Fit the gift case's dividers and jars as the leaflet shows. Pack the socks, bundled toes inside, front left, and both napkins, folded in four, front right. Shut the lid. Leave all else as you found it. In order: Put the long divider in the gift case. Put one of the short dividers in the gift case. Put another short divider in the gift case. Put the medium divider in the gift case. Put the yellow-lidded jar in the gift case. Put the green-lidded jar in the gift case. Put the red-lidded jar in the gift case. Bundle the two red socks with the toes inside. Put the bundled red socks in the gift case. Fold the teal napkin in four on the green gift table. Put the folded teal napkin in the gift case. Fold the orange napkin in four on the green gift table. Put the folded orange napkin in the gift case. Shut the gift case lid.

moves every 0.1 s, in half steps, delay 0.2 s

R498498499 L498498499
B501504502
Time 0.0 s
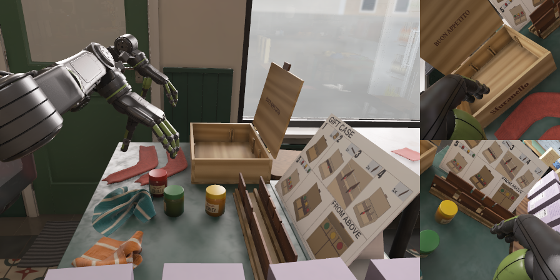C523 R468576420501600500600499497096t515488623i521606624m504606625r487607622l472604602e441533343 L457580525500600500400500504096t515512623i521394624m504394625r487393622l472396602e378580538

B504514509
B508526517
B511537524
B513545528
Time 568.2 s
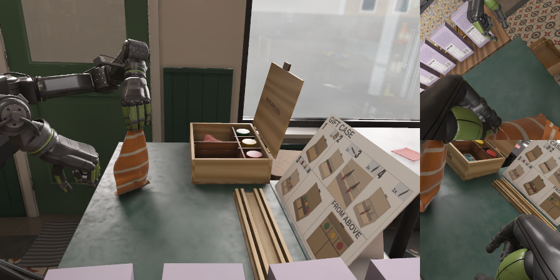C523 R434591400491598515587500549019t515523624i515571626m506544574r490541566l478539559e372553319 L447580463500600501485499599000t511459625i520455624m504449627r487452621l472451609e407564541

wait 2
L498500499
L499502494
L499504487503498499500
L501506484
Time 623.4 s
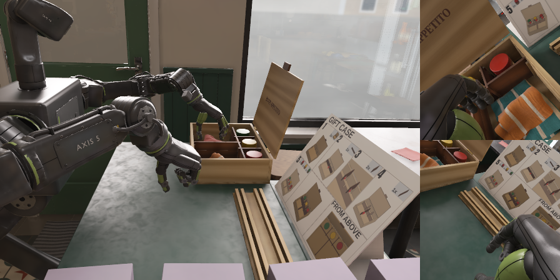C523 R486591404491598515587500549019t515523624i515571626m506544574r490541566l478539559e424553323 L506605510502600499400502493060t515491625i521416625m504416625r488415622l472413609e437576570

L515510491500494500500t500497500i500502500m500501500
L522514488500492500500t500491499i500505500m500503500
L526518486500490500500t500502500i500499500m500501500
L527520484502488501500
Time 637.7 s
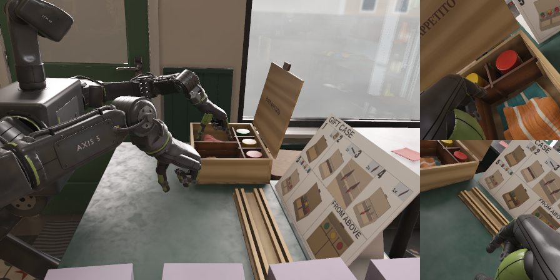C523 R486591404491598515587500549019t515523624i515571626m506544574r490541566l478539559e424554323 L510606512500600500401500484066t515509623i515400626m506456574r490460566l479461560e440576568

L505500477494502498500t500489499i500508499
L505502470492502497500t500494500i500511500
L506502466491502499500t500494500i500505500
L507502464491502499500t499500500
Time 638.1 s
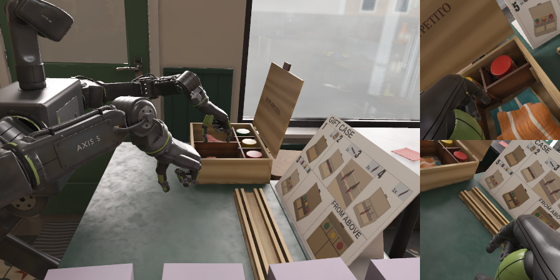C523 R486591404491598515587500549019t515523624i515571626m506544574r490541566l478539559e424554323 L511607507501600496401500485040t515490624i515414625m506456574r490460566l479461560e441577566

L507502464491502499500t500495500i500504500m500500499r500500499l500500499
L507508471492502497500t500501500i500501500m500501500r500500499l501500500
L505516477494502498500t500493500i500508500m500500499l500500499
L502524482t499500500i500501500m500500501r500500501l500500501
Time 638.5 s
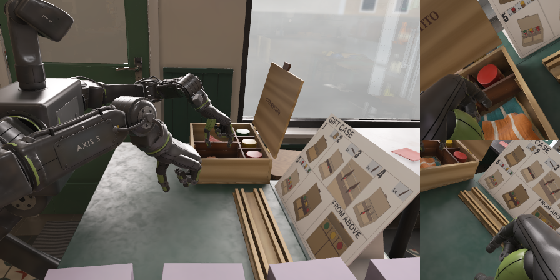C523 R486591404491598515587500549019t515523624i515571626m506544574r490541566l478539559e424554323 L513608499501599490401500486033t515486624i515420626m506456574r490460566l479461559e445578563

L502532487t500501500
L502536489t500502500i500497500
L500538493
L499536497
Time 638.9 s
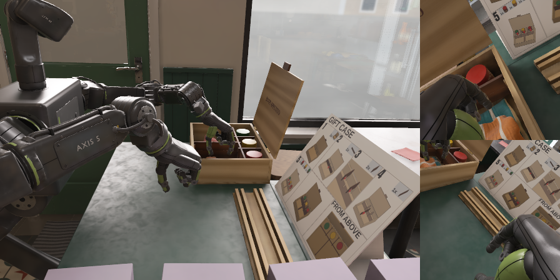C523 R486591404491598515587500549019t515523624i515571626m506544574r490541566l478539559e424554323 L514614495501599488401500487031t515485624i515422626m506456575r490460566l479461560e446582561

L498536499e493514503
L498534499e493512503
L498532499e497510501
L498526499
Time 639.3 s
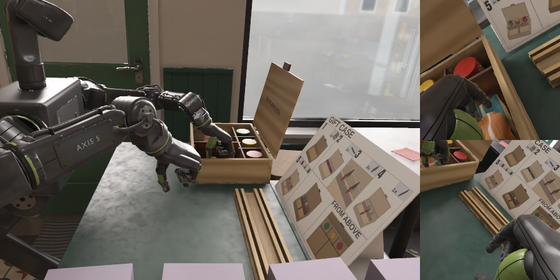C523 R486590404491598515587500549019t515523624i515571626m506544574r490541566l478539559e424554323 L515622494501599488401500487032t515485624i515421626m506456575r490460567l479461560e446585560

L499514502
L497506501
hold
hold
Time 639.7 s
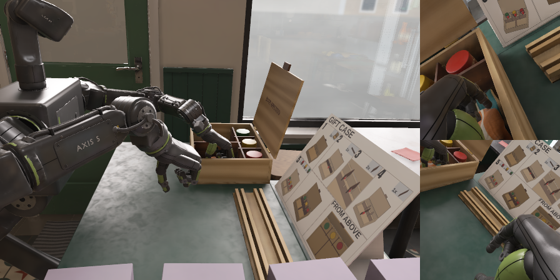C523 R486591404491598515587500549019t515523624i515571626m506544574r490541566l478539559e424554323 L515628494501599488401500487032t515485624i515421626m506456575r490460567l479461560e446587560

Lt500497500i500503500
Lt500495500i500505500
L499498502t500495500i500505500
Lt500496500i500506500
Lt500496500i500506500
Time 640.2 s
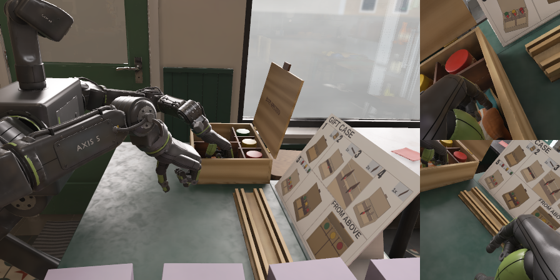C523 R486591404491598515587500549019t515523624i515571626m506544574r490541566l478539559e424554323 L514628494501599488401500487027t515482624i515424626m506456575r490460567l479461560e445588560

Lt500496500i500506500
Lt500496500i500506500
Lt500496500i500506500
Lt500496500i500506500
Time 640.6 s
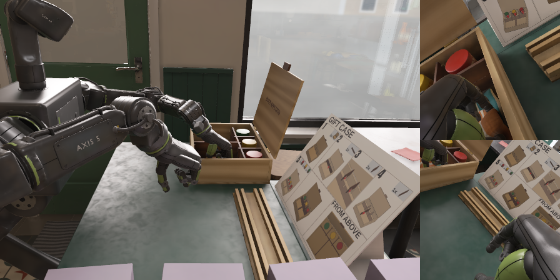C523 R486591404491598515587500549019t515523624i515571626m506544574r490541566l478539559e424554323 L515628494501599488401500487019t515477624i515431626m506456575r490460567l479461560e445588560

Lt500495500i500506500
Lt500495500i501506500
Lt500495500i501507500
Lt500495500i501507500
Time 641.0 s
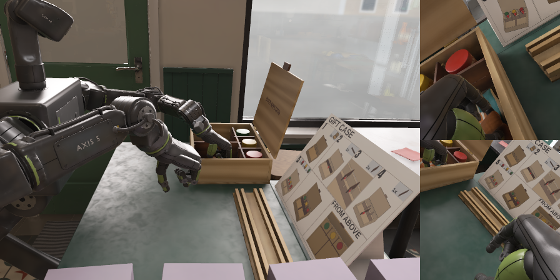C523 R486591404491598515587500549019t515523624i515571626m506544574r490541566l478539559e424554323 L514628494501599488401500487010t515472625i515438626m506456575r490460567l479461560e445588560

Lt500495500i501507500
Lt500494500i501507499
Lt500494500i501507498
Lt500493499i501507498
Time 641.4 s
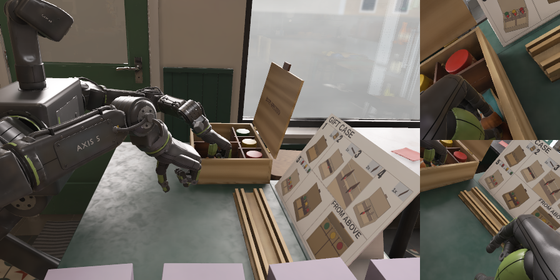C523 R486591404491598515587500549019t515523624i515571626m506544574r490541566l478539559e424554323 L514628494501599488401500487001t515467625i517446626m506456575r490460567l479461560e445588560

Lt500492499
Lt500495498i500502499
Lt501488497i501510497m500500498r500500498l500500499
Lt502481494i503516494m500500497r500500497l501500497
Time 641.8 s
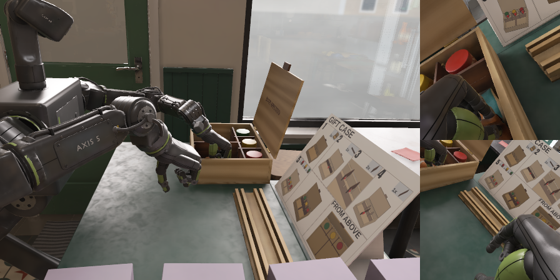C523 R486591404491598515587500549019t515523624i515571626m506544574r490541566l478539559e424554323 L514628494501599488401500487000t515465625i517448626m506456575r490460567l479461560e445588560

Lt502478492i503519492m500500497r500500497
Lt502479492m500500497r500500497l501499497
Lt503479492m500500497r500500497
Lm500500497r500500497l500500498
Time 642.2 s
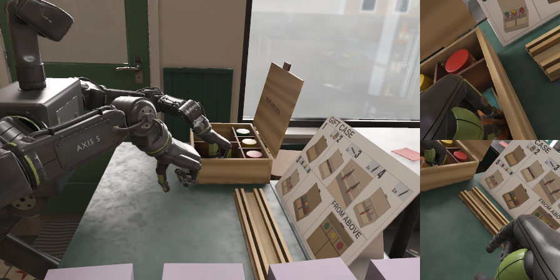C523 R486591404491598515587500549019t515523624i515571626m506544574r490541566l478539559e424554323 L514628494501599488401500487000t513463625i521449626m506456572r490460564l479461557e445588560

Lm500500497r500500497l500500498
Lm500500497l500500498
Lm500500497r500499497l500499498
Lm500500497l500499498
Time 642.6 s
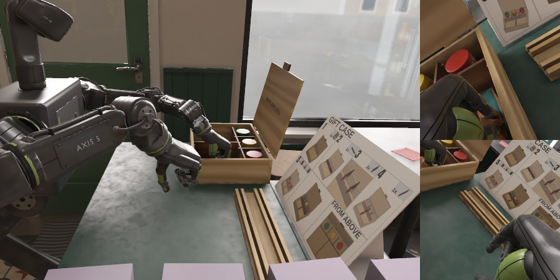C523 R486591404491598515587500549019t515523624i515571626m506544574r490541566l478539559e424554323 L514628494501599488401500487000t512463625i519449626m506456568r490460560l479460554e445588560

Lm500500497r500499498l500499498
Lm500499498
Lr500499499l500499499
Lm500499499
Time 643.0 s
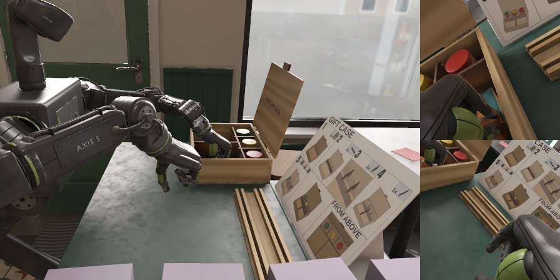C523 R486591404491598515587500549019t515523624i515571626m506544574r490541566l478539559e424554323 L514628494501599488401500487000t512463625i519449626m506456563r490459557l478459552e445588560

Lr499499499
Lr499499499
Lr500498499
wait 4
L499496502
L499492502
L498484503
L497478505
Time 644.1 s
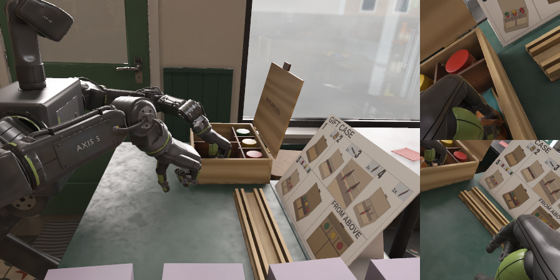C523 R486591404491598515587500549019t515523624i515571626m506544574r490541566l478539559e424554323 L515628494501599488401500487000t512463625i519449626m506455562r490457556l478458551e445588560

L497476505
L498474506
L498474506
L498474506
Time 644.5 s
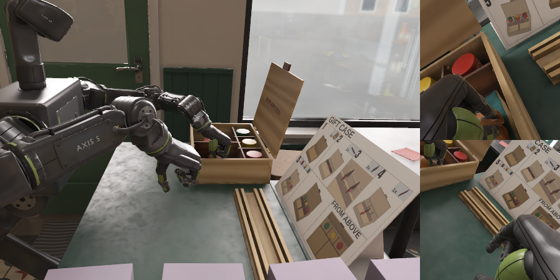C523 R486591404491598515587500549019t515523624i515571626m506544574r490541566l478539559e424554323 L514623495501599488401500487000t512463625i519449626m506455562r490457556l478458551e445586561

L497476505
L497478505
L498484503
L499490502
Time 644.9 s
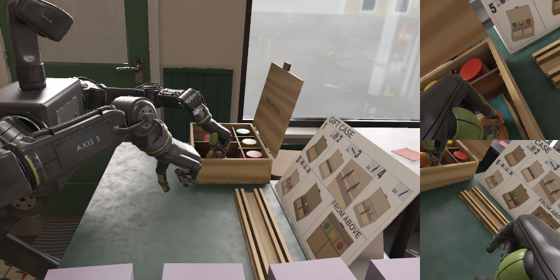C523 R486591404491598515587500549019t515523624i515571626m506544574r490541566l478539559e424554323 L514618496501599488401500487000t512463625i519449626m506455562r490457556l478458551e445584561

L499494502
hold
hold
hold
